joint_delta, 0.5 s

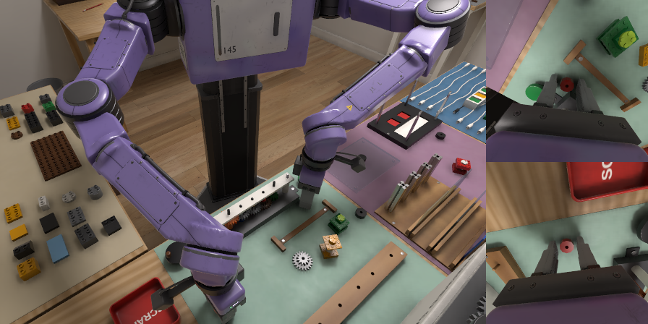R joints 75 32 93 62 -71 -95 -50, 620 -231 818, 0 0 -100, -94 -33 0, 38. L joints 96 23 62 102 -69 -75 -31, 438 44 817, 0 0 -100, 76 -65 0, 38. Torso joints 743. Base. Camera 829 -254 1404, -67 22 -71, 31 95 0

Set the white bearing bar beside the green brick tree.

R499499500499499501499500 L565524534536582440512500 T501 B500500500
